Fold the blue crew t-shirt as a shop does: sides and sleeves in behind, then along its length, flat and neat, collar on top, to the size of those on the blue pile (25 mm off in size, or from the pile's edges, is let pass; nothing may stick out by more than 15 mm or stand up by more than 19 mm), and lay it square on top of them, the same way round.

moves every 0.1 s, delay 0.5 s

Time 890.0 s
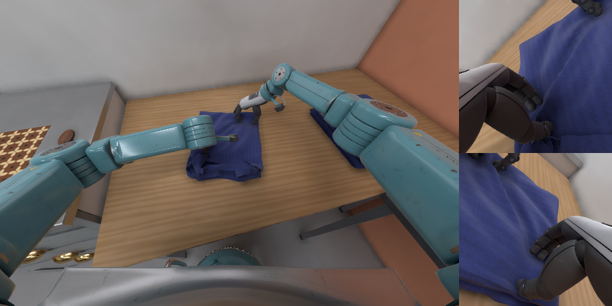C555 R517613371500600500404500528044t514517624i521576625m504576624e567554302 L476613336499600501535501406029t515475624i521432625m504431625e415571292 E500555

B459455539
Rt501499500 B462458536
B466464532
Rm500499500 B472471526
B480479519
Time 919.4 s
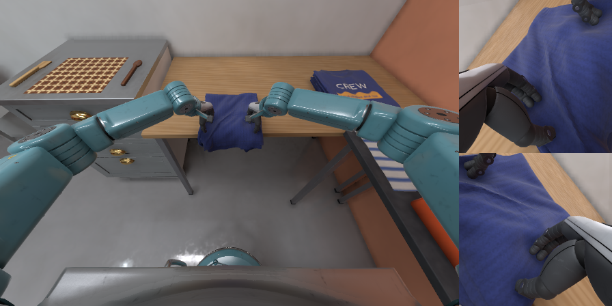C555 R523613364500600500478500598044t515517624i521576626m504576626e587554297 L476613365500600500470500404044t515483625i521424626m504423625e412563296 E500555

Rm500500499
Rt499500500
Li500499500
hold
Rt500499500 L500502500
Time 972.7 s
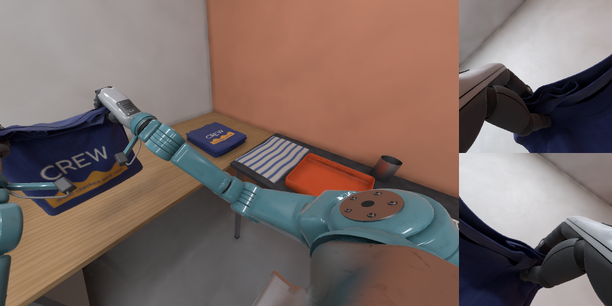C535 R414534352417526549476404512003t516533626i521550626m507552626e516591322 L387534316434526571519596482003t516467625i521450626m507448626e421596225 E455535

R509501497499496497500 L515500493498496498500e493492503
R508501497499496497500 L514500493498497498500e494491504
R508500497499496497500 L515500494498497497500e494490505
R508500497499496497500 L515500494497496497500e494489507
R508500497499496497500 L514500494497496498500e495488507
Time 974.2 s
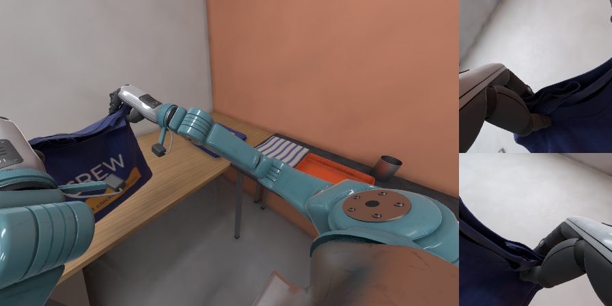C535 R426535346414542528460409512003t516533626i521550626m507552626e537580335 L409535305426541554534591477003t516467625i521450626m507448626e417586232 E455535

R504500498500498498500 L508500497e500492506
R504500498499498498500 L507500498499498499500e499492506
R503500498 L506500497499498499500e499492505
L504500498e499494503
R501500500
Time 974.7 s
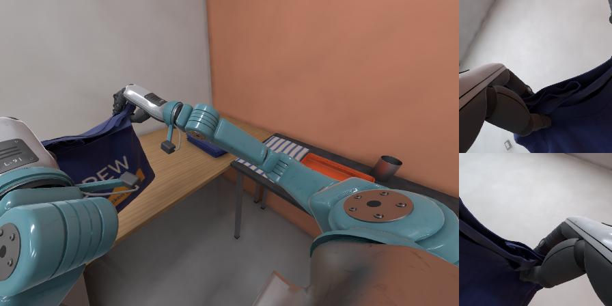C535 R429536345414545523456411511003t516533626i521550626m507552626e542576338 L415535302425545549538589477003t516467625i521450626m507448626e417582236 E455535

hold
hold
hold
hold
hold
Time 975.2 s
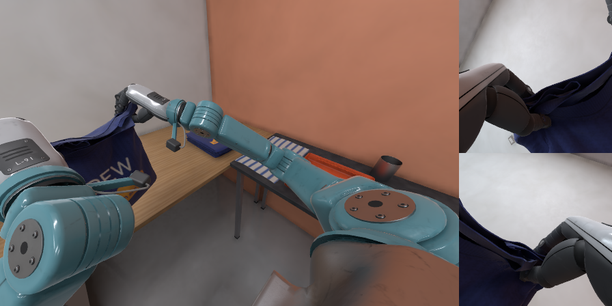C535 R431536344414547520454412511003t516533626i521550626m507552626e544574338 L418536301424547546540588476003t516467625i521450626m507448626e417579238 E455535

hold
hold
hold
hold
hold
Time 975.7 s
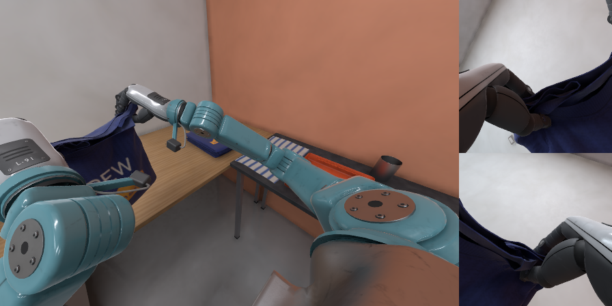C535 R431536344414547520454412511003t516533626i521550626m507552626e544574338 L418536301424547546540588476003t516467625i521450626m507448626e417579238 E455535

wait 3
B501499499
B506494494
B513487488
B520481481
B526474475
B531468469
R501500501500499500500 B536463464
B540459460
B544456457
B546453455
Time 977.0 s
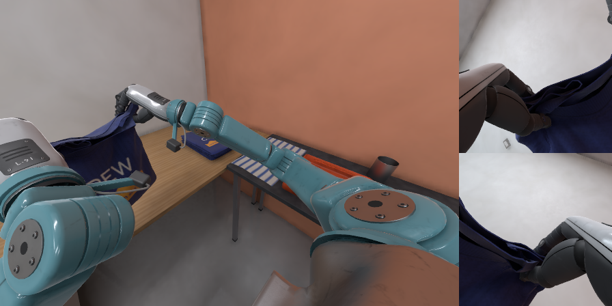C535 R431536344414547521454412511003t516533626i521550626m507552626e545574340 L418536301424547546540588476003t516467625i521450626m507448626e417579242 E455535

B546452453
B546452453
B546453454
B544454456
B541457458
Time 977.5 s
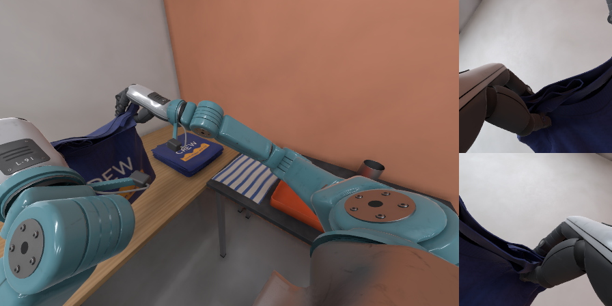C535 R431536344414547520454412510003t516533626i521550626m507552626e547574342 L418536301424547546540588476003t516467625i521450626m507448626e418579244 E455535

B538461462
B533467467
B528472472
B522478478
B516485485
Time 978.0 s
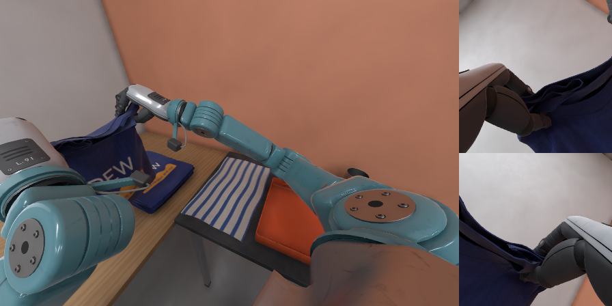C535 R431536344414547520454412510003t516533626i521550626m507552626e547574341 L418536301424547546540588476003t516467625i521450626m506449626e418579243 E455535

B509492492
hold
hold
hold
hold
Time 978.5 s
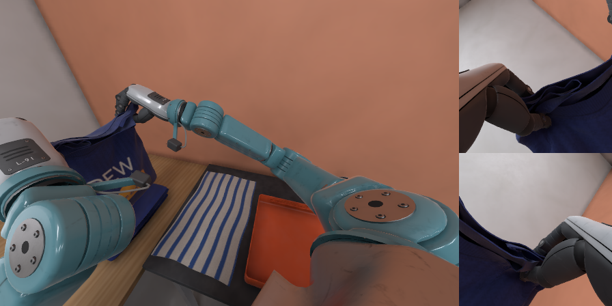C535 R431536344414547520454412510003t516533626i521550626m507552626e545574339 L418536301424547546540588476003t516467625i521450626m506449626e417579239 E455535

hold
hold
hold
hold
E502500
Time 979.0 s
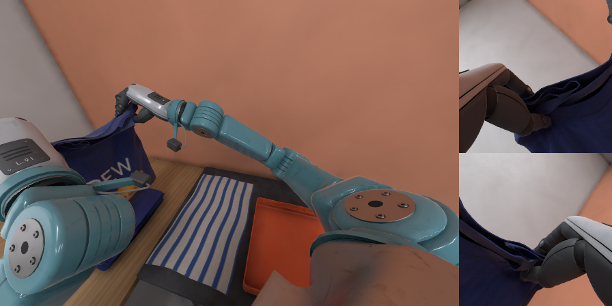C535 R431536344414547520454412510003t516533626i521550626m507552626e544574339 L418536301424547546540588476003t516467625i521450626m506449626e417579238 E455535

E519503
E548509
E581516
E605520
E611521
E597518
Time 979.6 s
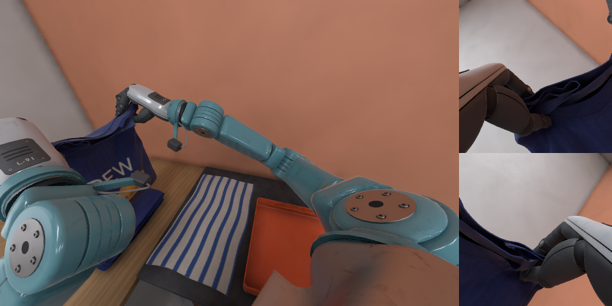C535 R433536345414547521454412511003t516533626i521550626m507552626e546574338 L419536302425547547540588475003t516467625i521450626m506449626e417579240 E456535

E566513
hold
hold
hold
hold
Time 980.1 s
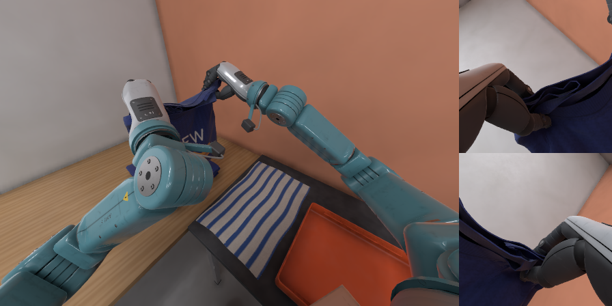C541 R498534363435547560465412532003t516533626i521550626m507552626e593572302 L465534332457547577523588459003t516467625i521450626m506449626e433577278 E485541

hold
hold
hold
hold
hold
hold
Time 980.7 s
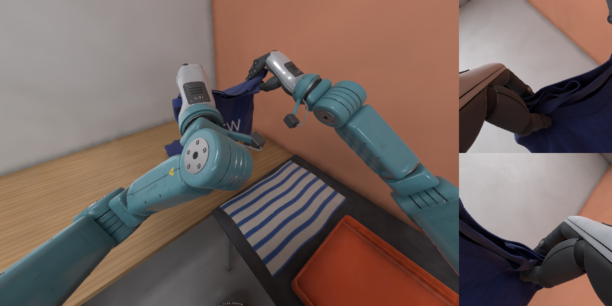C542 R514533362443547568469412536003t516533626i521550626m507552626e601571290 L478533336467547582518588457003t516467625i521450626m506449626e440576286 E492542

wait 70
R500502499 L501502499
R501504499 L501504499e496497502
R501505499 L501505499499500500500e496497502
R501505499499500499500 L501505499
R501505498 L501506498
R502506498 L501506498499500499500
R502506498 L501506498
R501507498499500500500 L502506498499501500500
R501507498 L502507498
R502507498499501499500 L501508498499500500500
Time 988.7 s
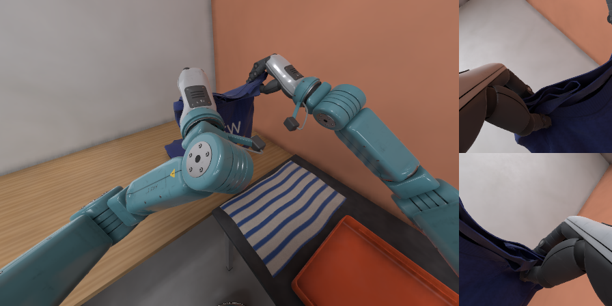C542 R515535362444548567469412536003t516533626i521550626m507552626e602572289 L478535335467547582518588456003t516467625i521450626m506449626e439576286 E492542

R502507498 L501508499
R502508498 L501507499499500499500
R501508499499500499500 L501508499
R501508499 L501509499499500500500
R500509500 L501509499498500500500e496500500
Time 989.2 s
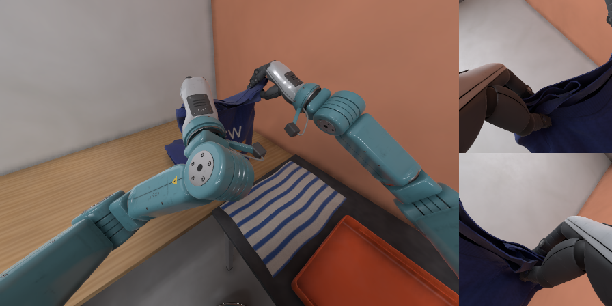C542 R515539361444549567469413537003t516533626i521550626m507552626e603574287 L479539334468549581518587455003t516467625i521450626m506449626e439579285 E492542

R500509500499500500500 L500509500e494497501
R500510500499500499500 L500509500e495500500
R500510500499500499500 L500510500499500499500
R500510500499500499500 L500510500498500499500
R499509501499500499500 L499510501
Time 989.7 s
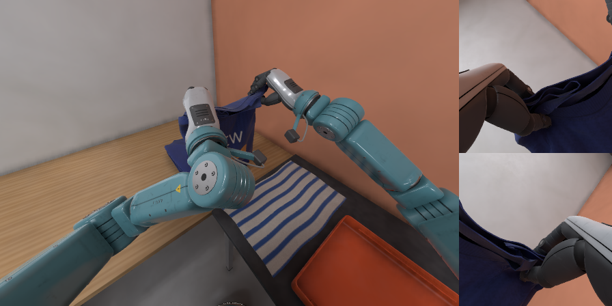C542 R516543360445550567468414539003t516533626i521550626m507552626e604576285 L480544334468550580519586453003t516467625i521450626m506449626e438580284 E492542

R498510501499500499500 L498510502498500500500
R498510502498500499500 L498509503498500499500
R497509504497500498500 L497509504497500499500
R496508506497500497500 L496508505497500499500
R495507506497500497500 L495507506496500498500
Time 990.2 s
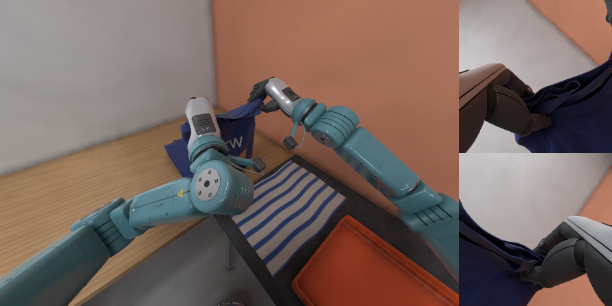C542 R516548360446552566467415540003t516533626i521550626m507552626e604578283 L480549334469553579520585451003t516467625i521450626m506449626e436582283 E492542

R495507507497500497500 L495507507496500498500
R495506508497500498500 L495506508497500499500
R494505508498500498500 L494505508497500499500
R494503509498500498500 L493503509497500499500
R493503509498499498500 L493502509497500499500e494497501
